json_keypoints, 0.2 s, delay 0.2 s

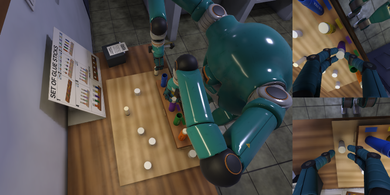R 370 -173 97, -1 1 -100, -2 100 1, 31, tips 0 -24 145, 12 23 146, -12 24 147. L 354 78 144, 1 -3 -100, -82 57 -3, 13, tips 0 15 145, 12 -15 147, -12 -14 146. Base. Camera 545 392 780, -9 -48 -87, -98 22 -1
{"right": {"points": [370.2, -174.2, 217.0, 370.1, -197.9, 96.7, 369.0, -147.4, 97.4], "thumb": [0.0, -24.3, 145.2], "index": [11.5, 23.2, 146.2], "middle": [-11.5, 23.5, 146.6]}, "left": {"points": [353.1, 81.7, 263.7, 340.7, 87.1, 143.4, 367.5, 68.3, 144.2], "thumb": [0.0, 15.1, 145.1], "index": [11.5, -15.3, 146.7], "middle": [-11.5, -14.1, 146.4]}, "base": [0.0, 0.0, 0.000]}

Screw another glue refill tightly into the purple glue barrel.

{"right": {"points": [370.7, -174.3, 216.9, 370.5, -198.4, 96.6, 369.4, -147.1, 97.3], "thumb": [0.0, -25.2, 145.1], "index": [11.5, 23.4, 146.2], "middle": [-11.5, 23.6, 146.5]}, "left": {"points": [357.4, 81.5, 260.3, 353.3, 87.7, 140.2, 357.9, 68.3, 140.7], "thumb": [0.0, 0.3, 139.2], "index": [11.5, -2.6, 141.7], "middle": [-11.5, -3.4, 142.6]}}
